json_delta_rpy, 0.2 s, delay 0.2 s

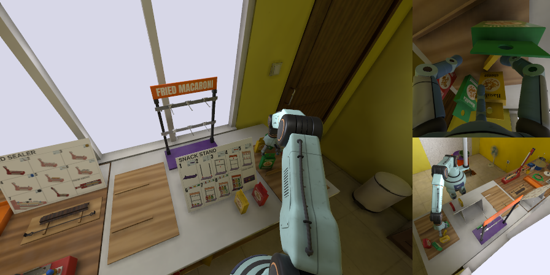R 529 -437 878, 2 -18 -98, 77 63 -10, 78, tips 0 -47 147, 41 23 147, -41 23 146. Base. Camera 47 181 1578, 70 -26 -66, -35 -94 0

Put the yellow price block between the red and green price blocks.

{"arm": {"position": {"x": 0.1, "y": 0.2, "z": -13.3}, "rotation": {"roll": 0.2, "pitch": 0.0, "yaw": -1.3}}}
